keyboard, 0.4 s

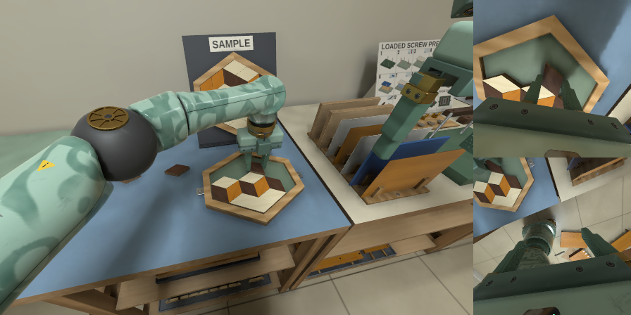R 239 140 174, 0 100 0, 100 0 7, 110. L 57 379 377, -2 100 0, 98 2 21, 37. Base. Camera 420, 0 68 73, 100 0 0

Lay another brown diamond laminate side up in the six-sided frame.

L> a1 f3 s5 x37
